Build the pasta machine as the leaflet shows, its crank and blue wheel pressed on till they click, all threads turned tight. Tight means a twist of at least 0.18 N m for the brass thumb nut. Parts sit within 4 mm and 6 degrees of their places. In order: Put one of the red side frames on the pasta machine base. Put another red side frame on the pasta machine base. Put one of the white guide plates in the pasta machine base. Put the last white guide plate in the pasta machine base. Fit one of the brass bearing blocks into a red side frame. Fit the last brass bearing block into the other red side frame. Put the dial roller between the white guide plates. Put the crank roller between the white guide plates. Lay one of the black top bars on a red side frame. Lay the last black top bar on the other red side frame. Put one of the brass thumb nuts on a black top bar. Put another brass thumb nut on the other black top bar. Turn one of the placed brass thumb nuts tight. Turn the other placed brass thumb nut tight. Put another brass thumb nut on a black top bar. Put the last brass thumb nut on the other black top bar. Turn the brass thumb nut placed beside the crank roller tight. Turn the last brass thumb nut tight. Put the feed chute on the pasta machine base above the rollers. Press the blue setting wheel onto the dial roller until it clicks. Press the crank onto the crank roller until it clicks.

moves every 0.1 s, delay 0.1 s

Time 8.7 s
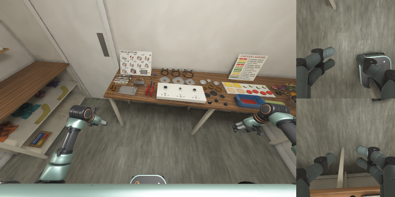C549 R654659320500600500401500516036t500473645i512526647m488526647e630589245 L419659333500597524599504484036t500527646i512474647m488474647e409623243 E500549

B524529497
B527533496
B529535495
B532538495
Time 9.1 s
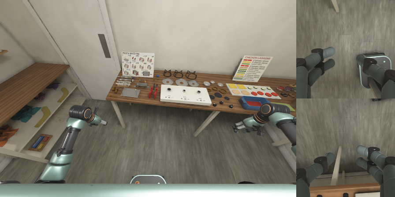C549 R654659320500600500401500516036t500473645i512526647m488526647e628589246 L419659333500597524599504484036t500527646i512474647m488474647e407623244 E500549

B536542495
B537544495
B540547494
B542550494
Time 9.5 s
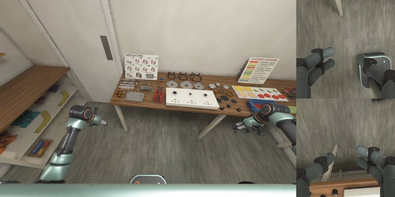C549 R654659319500600500401500516036t500473645i512526647m488526647e628589246 L419659332500597524599504484036t500527646i512474647m488474647e406623245 E500549

B544553493
B545554493
B547556493
B549557493
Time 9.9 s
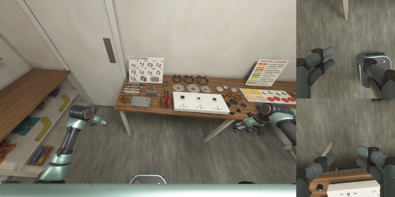C549 R654659319500600500401500516036t500473645i512526647m488526647e628589247 L419659332500597524599504484036t500527646i512474647m488474647e406623245 E500549

B550558493
B549557493
B549559493
B550560492
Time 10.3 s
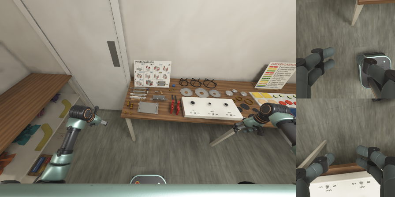C549 R654659319500600499401500516036t500473645i512526647m488526647e627589246 L419659332500597524599504484036t500527646i512474647m488474647e406623245 E500549

B550559492
B550558493
B550559493
B548557493
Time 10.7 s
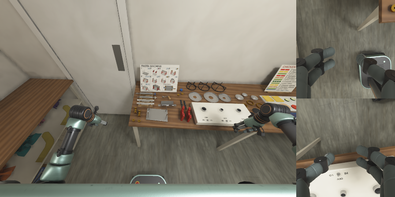C549 R655659319500600500401500516036t500473645i512526647m488526647e628589247 L419659332500597524599504484036t500527646i512474647m488474647e407623245 E500549

B548557493
B547556493
B544552493
B543551494
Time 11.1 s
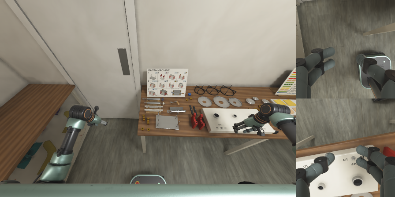C549 R655659319500600499401500516036t500473645i512526647m488526647e628589245 L419659332500597524599504484036t500527646i512474647m488474647e407623244 E500549

B542550494
B540547494
B537544494
B535541495
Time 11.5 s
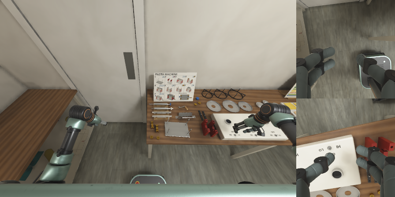C549 R655659319500600500401500516036t500473645i512526647m488526647e629589246 L419659332500597524599504484036t500527646i512474647m488474647e407623244 E500549

B532538495
B529535496
B526531496
B524528496
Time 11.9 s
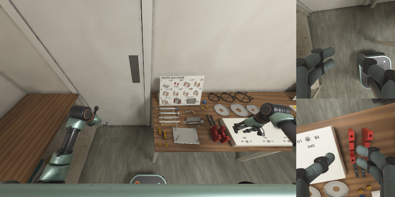C549 R655659319500600499401500516036t500473645i512526647m488526647e631589243 L419659332500597524599504484036t500527646i512474647m488474647e409623241 E500549

B521525497
B518522498
B514517498
B511513498
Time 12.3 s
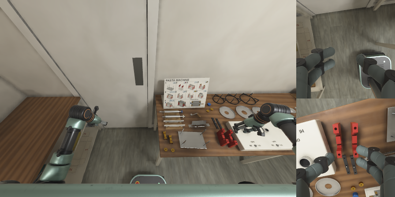C549 R655659319500600499401500516036t500473645i512526647m488526647e630589244 L419659332500597524599504484036t500527646i512474647m488474647e409623242 E500549

B507508499
B504505499
hold
hold
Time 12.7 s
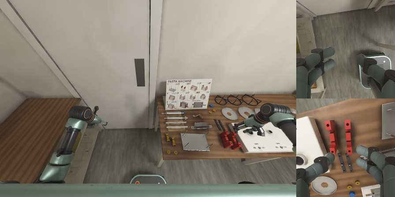C549 R655659319500600499401500516036t500473645i512526647m488526647e631589243 L419659332500597524599504484036t500527646i512474647m488474647e409623241 E500549

hold
hold
hold
R496507500500499500500
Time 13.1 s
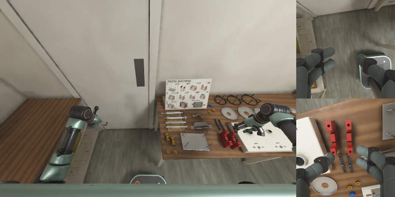C549 R654659319500600500401500516036t500473645i512526647m488526647e630589244 L419659332500597524599504484036t500527646i512474647m488474647e409623242 E500549

R493517499
R492524499501498500500
R492525499501498499500
R494522499
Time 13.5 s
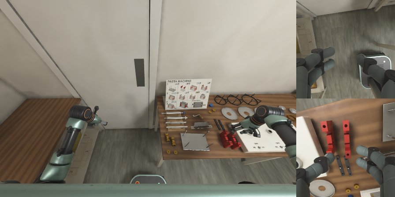C549 R652666319500600500401500514036t500473645i512526647m488526647e627595245 L419659332500597524599504484036t500527646i512474647m488474647e409623242 E500549

R495517499500499500500
R497509499
hold
hold
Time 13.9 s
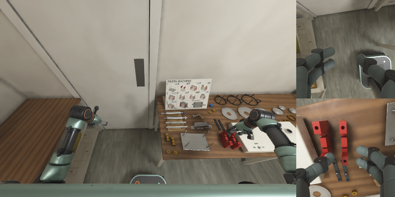C549 R651673319500600500401500513036t500473645i512526647m488526647e624598246 L419659332500597524599504484036t500527646i512474647m488474647e409623242 E500549

hold
R501507499
R501516499
R501524499
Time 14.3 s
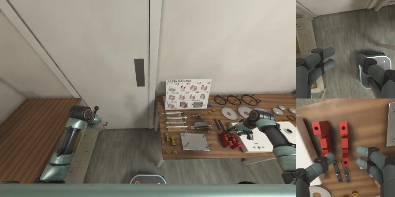C549 R651677319500600500401500513036t500473645i512526647m488526647e623600247 L419659332500597524599504484036t500527646i512474647m488474647e409623242 E500549

R501528499500501499500
R500529499
R499525499
R499519499
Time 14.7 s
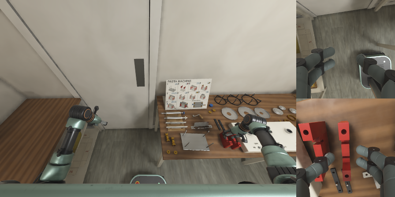C549 R652688319500600500401500514036t500473645i512526647m488526647e617605252 L419659332500597524599504484036t500527646i512474647m488474647e409623242 E500549

R499512499
hold
hold
hold
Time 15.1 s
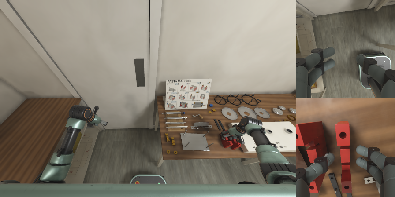C549 R652692319500600500401501514036t500473645i512526647m488526647e615606253 L419659332500597524599504484036t500527646i512474647m488474647e409623242 E500549

hold
R499499499t500505500i500494500m500494500
hold
Rt500505500i500494500m500494500
Rt500505500i500494500m500494500
Rt500505500i500494500m500494500
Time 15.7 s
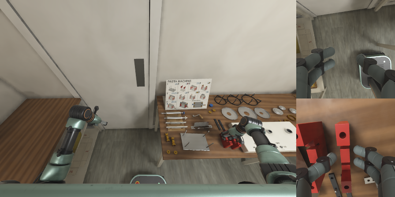C549 R652692319501600500401501514025t500478645i512520647m488520647e615606253 L419659332500597524599504484036t500527646i512474647m488474647e409623242 E500549

Rt500505500i500494500m500494500
Rt500505500i500494500m500494500
Rt500505500i500494500m500494500
Rt500500501i500497499m500499499
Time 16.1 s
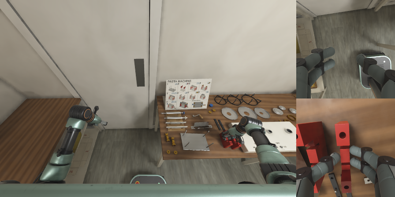C549 R652692319500600500401501514014t500483646i512514647m488514647e615606253 L419659332500597524599504484036t500527646i512474647m488474647e409623242 E500549

Rt500513494i500490495m500489495
Rt500526486i500480490m500480490
Rt500535478i500473486m500473486
Rt500533479i500474486
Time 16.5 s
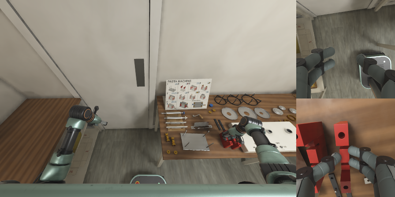C549 R652692319501600500401501514010t500485645i512512646m488512646e615606253 L419659332500597524599504484036t500527646i512474647m488474647e409623242 E500549

Rt500532480i500473486m500473486
hold
Rt500529482
R499500499i500478488m500478488
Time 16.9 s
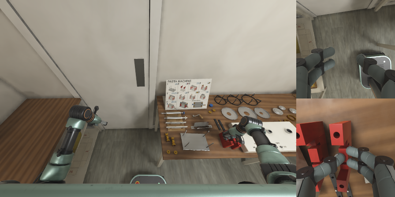C549 R652691319501600500401501514001t500489643i512508645m488508645e616606253 L419659332500597524599504484036t500527646i512474647m488474647e409623242 E500549

R499494499
R499483499
R494470503501500501500
R484462510502500502500
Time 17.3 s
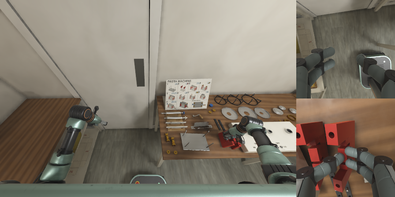C549 R651688319501600500401501514001t500489643i512507644m488507644e618604250 L419659332500597524599504484036t500527646i512474647m488474647e409623242 E500549

R472456515502499502500
R463455515502499502500
R457456512501499502500
R453459507500498502500
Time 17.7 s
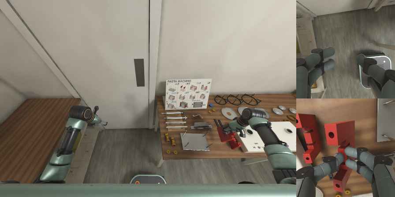C549 R639671326498600503401498513001t500489643i512507644m488507644e621602247 L419659332500597524599504484036t500527646i512474647m488474647e409623242 E500549

R451461500500497502500
R449463493499497501500
R449469487499496500500
R448476482499496499500
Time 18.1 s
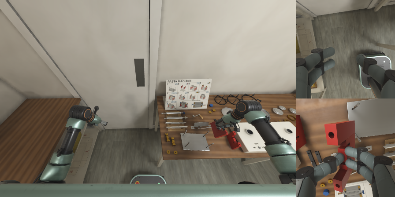C549 R619655325497600502400497509001t500489643i512507644m488507644e622601244 L419659332500597524599504484036t500527646i512474647m488474647e409623242 E500549

R455490480499497499500
R466505482499498499500
R479514487499498499500
R489517491
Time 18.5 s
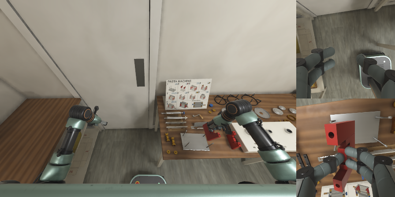C549 R603654318499600501400499505001t500489643i512507644m488507644e617608240 L419659332500597524599504484036t500527646i512474647m488474647e409623242 E500549

R496512495
hold
R500500499
hold
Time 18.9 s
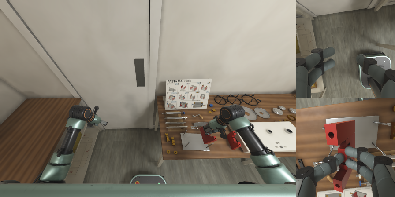C549 R601658317499600500400499504001t500489643i512507644m488507644e615610239 L419659332500597524599504484036t500527646i512474647m488474647e409623242 E500549

hold
hold
R499499499500500499500
hold
R499500499500500499500
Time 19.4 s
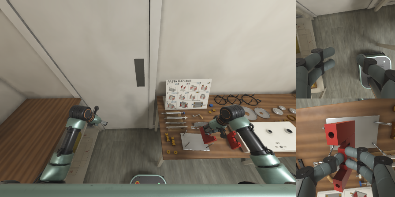C549 R601659317500600500400500504001t500489643i512507644m488507644e614610239 L419659332500597524599504484036t500527646i512474647m488474647e409623242 E500549

R499501499500500499500
R498503498500500498500
R498504498500500498500
R498505499500500497500
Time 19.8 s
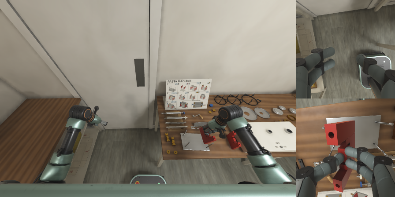C549 R601660317502600500400502504001t500489643i512507644m488507644e612612239 L419659332500597524599504484036t500527646i512474647m488474647e409623242 E500549

R497505499500500497500
R497505499500500497500
R497505499500500497500
R498506499500500496500
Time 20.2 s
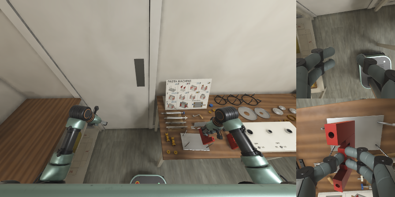C549 R600663317507600500400507504001t500489643i512507644m488507644e607616239 L419659332500597524599504484036t500527646i512474647m488474647e409623242 E500549

R498506499500500496500
R497506499500500497500
R498506499500500497500
R498506499500500497500
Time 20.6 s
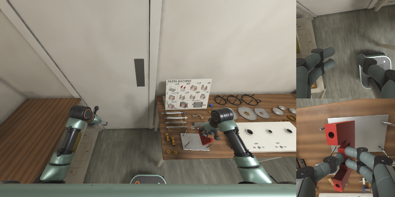C549 R599666317511599500401511504001t500489643i512507644m488507644e601619239 L419659332500597524599504484036t500527646i512474647m488474647e409623242 E500549

R497506499500500497500
R498505499500500497500
R498505499500500497500
R498506499500500497500
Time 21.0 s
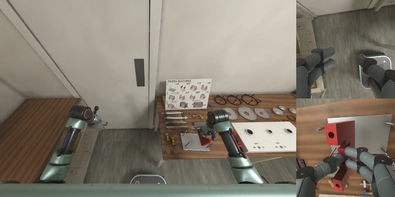C549 R599669317515599499401515504001t500489643i512507644m488507644e597622239 L419659332500597524599504484036t500527646i512474647m488474647e409623242 E500549

R497506499500500497500
R497506499500500496500
R498506499500500496500
R498505499500500497500
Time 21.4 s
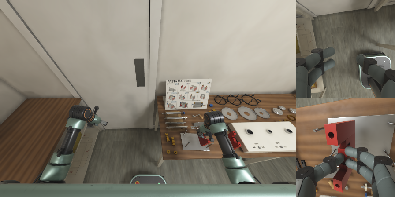C549 R598673317521598499402521504001t500489643i512507644m488507644e591625239 L419659332500597524599504484036t500527646i512474647m488474647e409623242 E500549

R498505499500500497500
R497506499500500497500
R498507499500500497500
R498506499500500497500
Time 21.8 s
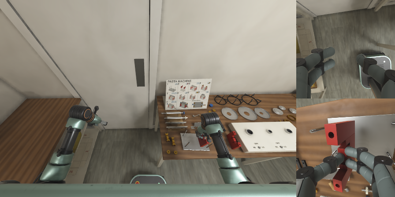C549 R597676317524597499403524504001t500489643i512507644m488507644e586626238 L419659332500597524599504484036t500527646i512474647m488474647e409623242 E500549

R498505499500500497500
R497506499500500497500
R498506499500500497500
R498506499500500497500
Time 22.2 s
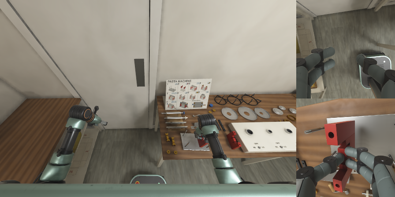C549 R596679317529596499404529504001t500489643i512507644m488507644e582628238 L419659332500597524599504484036t500527646i512474647m488474647e409623242 E500549

R498506499500500496500
R497506499500500496500
R498506499500500497500
R499507499500500498500
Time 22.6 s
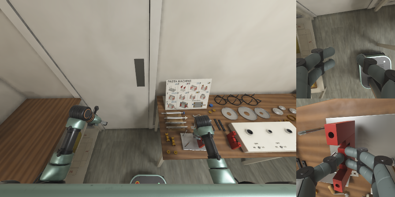C549 R596682317533594498406534504001t500489643i512507644m488507644e577629238 L419659332500597524599504484036t500527646i512474647m488474647e409623242 E500549

R500509499
R499509499
R499508499
R500504499
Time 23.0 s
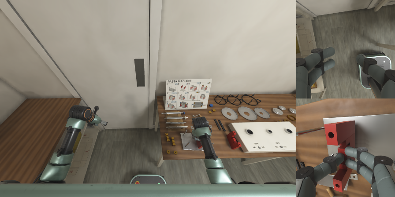C549 R595687317535594498406535504001t500489643i512507644m488507644e575629239 L419659332500597524599504484036t500527646i512474647m488474647e409623242 E500549

hold
hold
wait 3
R501499500
hold
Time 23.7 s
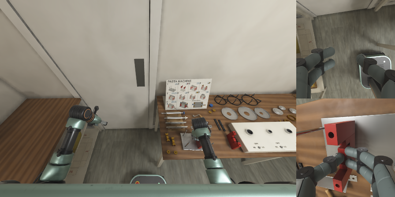C549 R596687317535594498406535504001t500489643i512507644m488507644e576629239 L419659332500597524599504484036t500527646i512474647m488474647e409623242 E500549

hold
hold
R499499499
R499500499
R500501499
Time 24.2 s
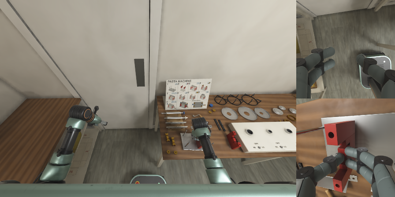C549 R596688317535594498406535504001t500489643i512507644m488507644e575629239 L419659332500597524599504484036t500527646i512474647m488474647e409623242 E500549

hold
R500499499
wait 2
R500499499t500525485i500482491m500482491
Rt500510494i500496497m500496497
R500499499t500491501i500513502m500513502
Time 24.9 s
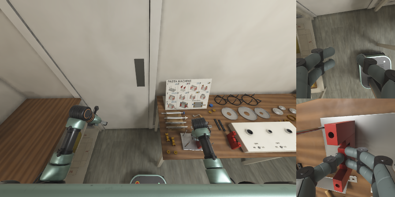C549 R596688317535594498406535504001t500489643i512507644m488507644e575629239 L419659332500597524599504484036t500527646i512474647m488474647e409623242 E500549

Rt500484502i500519502m500519502
Rt500481503i500520502m500520502
Rt500488502i500512501m500512501
Rt500496501i500504501m500504501
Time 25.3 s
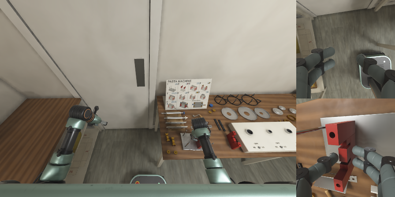C549 R596688318535594498406535504034t500474645i512525646m488525646e575629239 L419659332500597524599504484036t500527646i512474647m488474647e410623242 E500549

Rt500501500
Ri500499500m500499500
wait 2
R501500499500500501500
R501500499500500503500
R502500499500500504500
